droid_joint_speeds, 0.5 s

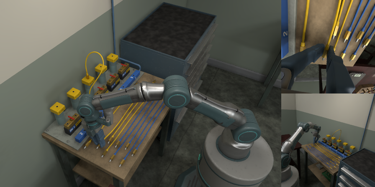R joints -27 52 57 7 81 -63, 618 325 37, -21 2 -98, -98 4 21, 12. Torso joints 27. Base. Camera 175 866 1051, 30 -65 -70, -90 -44 3

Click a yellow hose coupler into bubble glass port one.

[-0.02, -0.07, 0.06, -0.03, 0.00, 0.00, 1.00, 0.000, 0.000, 0.000, 0.000]
